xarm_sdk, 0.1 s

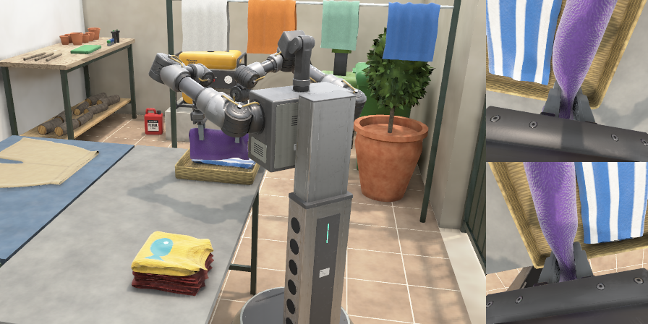R 405 77 166, 3 4 -100, 78 -62 -1, 21. L 508 204 165, -3 -4 -100, -78 62 0, 18. Base. Camera -1526 1081 923, 82 -44 -37, -47 -88 1
right.set_servo_cartesian([405.4, 77.1, 166.4, -179.7, -2.8, 51.6])
right.set_gripper_position(161)
left.set_servo_cartesian([507.9, 204.4, 165.4, 179.7, -2.8, -128.3])
left.set_gripper_position(139)
base.move(0.0, 0.0, 0.0)

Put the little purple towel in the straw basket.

right.set_servo_cartesian([406.5, 78.3, 158.2, -180.4, -2.8, 52.1])
right.set_gripper_position(142)
left.set_servo_cartesian([508.0, 205.6, 157.2, 180.4, -2.9, -127.9])
left.set_gripper_position(121)
